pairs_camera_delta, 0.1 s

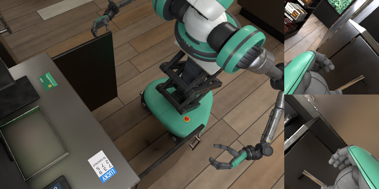R -250 -377 1317, 20 93 -32, -98 15 -16, 50, tips 15 14 124, 21 79 125, 4 80 125, -13 79 122, -28 82 109. L 329 267 975, -90 -30 32, 42 -80 42, 50, tips 15 -14 124, 21 -79 125, 4 -80 125, -12 -79 122, -27 -81 109. Camera 1654, 5 -52 -85

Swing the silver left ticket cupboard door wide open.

R: position x=+0 y=+0 z=+0 grip=+1 thumb thumb_x=+0 thumb_y=+0 thumb_z=+0 middle middle_x=+0 middle_y=+0 middle_z=+0 ring ring_x=+0 ring_y=+0 ring_z=+0 little little_x=+0 little_y=+0 little_z=+0 | L: position x=+2 y=+1 z=-1 rotation rx=+0.0 ry=+0.0 rz=+0.1 grip=+1 thumb thumb_x=+0 thumb_y=+1 thumb_z=+0 index index_x=+0 index_y=+0 index_z=+0 middle middle_x=+0 middle_y=+0 middle_z=+0 ring ring_x=+0 ring_y=+0 ring_z=+0 little little_x=+0 little_y=+1 little_z=+0
